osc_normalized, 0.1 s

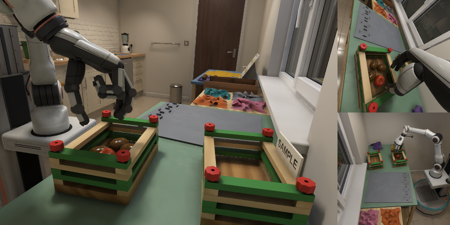R 516 -340 173, 12 -12 -99, 71 70 1, 62, tips 22 25 177, 33 108 178, 9 108 178, -14 57 94, -31 56 84. Base. Camera 765 -777 347, -18 93 -32, 98 20 4

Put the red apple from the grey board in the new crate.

[-0.056, 0.041, 0.105, 0.034, 0.035, 0.002, 0.09, 0.000, 0.000, 0.000, 0.000, 0.000, 0.000, 0.000, 0.000, 0.000, 0.000, 0.000, 0.000, 0.000, 0.000, 0.000, 0.000, 0.000, 0.000]
